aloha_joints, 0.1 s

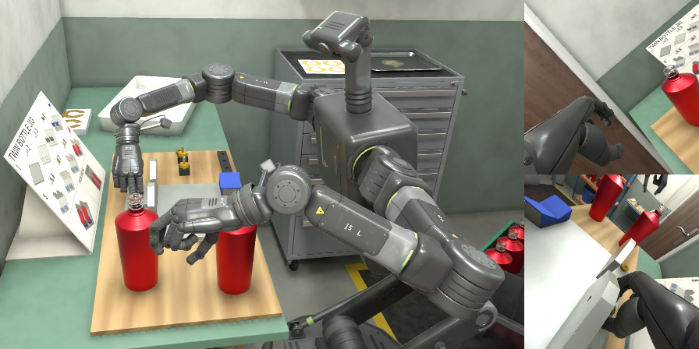R joints 106 32 -102 66 132 -66 -67, 595 -123 53, 1 0 -100, -2 100 0, 30, tips 15 24 124, 23 69 125, 6 69 125, -10 40 66, -22 39 60. L joints 119 89 -85 114 82 -52 20, 512 397 238, 42 -8 -91, -89 15 -42, 40, tips 15 -19 124, 24 -75 126, 7 -74 125, -10 -40 66, -21 -39 59. Torso joints 176. Base. Camera 536 1123 762, -19 -87 -46, -98 19 5
[2.078, 1.561, -1.484, 1.993, 1.427, -0.914, 0.350, 0.42, 0.015, -0.019, 0.124, 0.024, -0.075, 0.126, 0.007, -0.074, 0.125, -0.010, -0.040, 0.066, -0.021, -0.039, 0.059, 1.857, 0.553, -1.781, 1.155, 2.310, -1.153, -1.164, 0.32, 0.015, 0.024, 0.124, 0.023, 0.069, 0.125, 0.006, 0.069, 0.125, -0.010, 0.040, 0.066, -0.022, 0.039, 0.060, 0.176, 0.000, 0.000, 0.000]

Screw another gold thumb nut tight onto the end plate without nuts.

[2.078, 1.561, -1.483, 1.993, 1.427, -0.914, 0.350, 0.42, 0.015, -0.019, 0.124, 0.024, -0.075, 0.125, 0.007, -0.074, 0.125, -0.010, -0.040, 0.065, -0.021, -0.039, 0.060, 1.825, 0.493, -1.739, 1.032, 2.328, -1.294, -1.333, 0.31, 0.016, 0.025, 0.124, 0.024, 0.069, 0.125, 0.006, 0.069, 0.125, -0.010, 0.040, 0.066, -0.022, 0.039, 0.060, 0.176, 0.000, 0.000, 0.000]
